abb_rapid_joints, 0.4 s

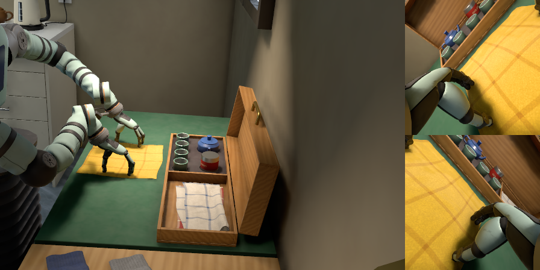R joints 54 0 -66 87 44 -116 120, 417 120 793, 0 0 -100, 100 -1 0, 66, tips 13 0 105, 18 78 105, 3 79 106. L joints 16 73 -36 121 45 -63 76, 423 325 794, 0 0 -100, -100 2 0, 66, tips 13 0 104, 17 -78 105, 4 -78 105. Torso joints 238. Base. Camera 630 -1145 1483, 3 92 -40, 100 0 8
T_ROB_R: MoveAbsJ [53.5,0.0,-65.8,86.8,43.5,-116.3,119.5], vmax, fine, tool0;
T_ROB_R: g_MoveTo 66.0;
T_ROB_R: Set_thumb [12.6,-0.3,104.5];
T_ROB_R: Set_index [17.6,78.1,105.3];
T_ROB_R: Set_middle [3.1,78.6,105.7];
T_ROB_L: MoveAbsJ [16.1,72.7,-35.9,121.2,45.3,-62.6,76.0], vmax, fine, tool0;
T_ROB_L: g_MoveTo 65.7;
T_ROB_L: Set_thumb [12.9,0.1,104.3];
T_ROB_L: Set_index [17.4,-78.1,105.1];
T_ROB_L: Set_middle [3.5,-78.2,105.3];
Set_torso [238.1];
Set_base [0.0,0.0,0.0];

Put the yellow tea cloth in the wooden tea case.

T_ROB_R: MoveAbsJ [53.6,0.0,-66.4,85.8,43.0,-114.9,119.2], vmax, fine, tool0;
T_ROB_R: Set_thumb [12.7,-0.2,104.6];
T_ROB_R: Set_index [17.5,77.5,105.2];
T_ROB_R: Set_middle [4.1,78.8,105.4];
T_ROB_L: MoveAbsJ [15.9,71.9,-36.2,120.2,44.5,-61.9,75.5], vmax, fine, tool0;
T_ROB_L: g_MoveTo 65.8;
T_ROB_L: Set_thumb [13.0,-0.6,104.2];
T_ROB_L: Set_index [17.4,-78.3,105.0];
T_ROB_L: Set_middle [3.6,-78.4,105.3];
